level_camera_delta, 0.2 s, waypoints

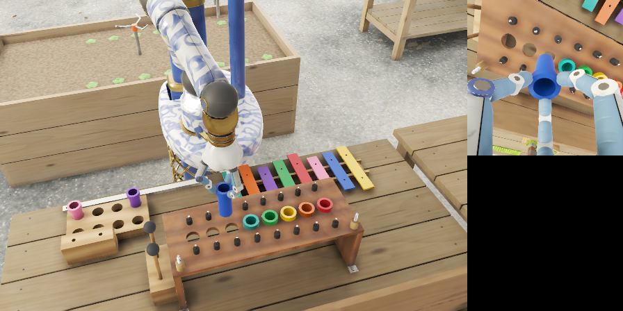R -43 723 688, -1 100 0, 99 1 14, 35, tips 0 -27 145, 22 13 145, -22 13 145. Base. Camera 1040, -2 67 74, 100 3 0

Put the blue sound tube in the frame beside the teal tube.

R514531495500500499485t500515494i482490491m517490491 B500500500
